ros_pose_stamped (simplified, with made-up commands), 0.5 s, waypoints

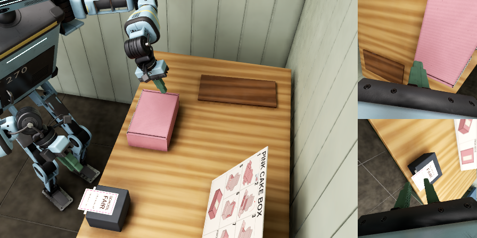R 557 -184 170, 52 11 -85, 83 14 53, 30. L 566 259 165, 36 18 -91, -83 -39 -40, 0. Base. Camera 1184 -464 1118, -39 51 -77, 80 60 -1
right_pose: {position: {x: 0.5571, y: -0.1842, z: 0.1702}, orientation: {x: 0.617, y: 0.737, z: 0.218, w: 0.172}}
right_gripper: {position: 0.0300}
left_pose: {position: {x: 0.5656, y: 0.2595, z: 0.1655}, orientation: {x: -0.827, y: 0.523, z: -0.109, w: 0.175}}
left_gripper: {position: 0.0000}
base: {forward: 0.0000, left: 0.0000, turn_left: 0.000}

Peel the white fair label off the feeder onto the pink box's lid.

right_pose: {position: {x: 0.5454, y: -0.2559, z: 0.1406}, orientation: {x: 0.455, y: 0.708, z: 0.451, w: 0.297}}
left_pose: {position: {x: 0.5654, y: 0.2590, z: 0.1658}, orientation: {x: -0.827, y: 0.523, z: -0.109, w: 0.176}}
base: {forward: 0.0001, left: 0.0000, turn_left: 0.000}
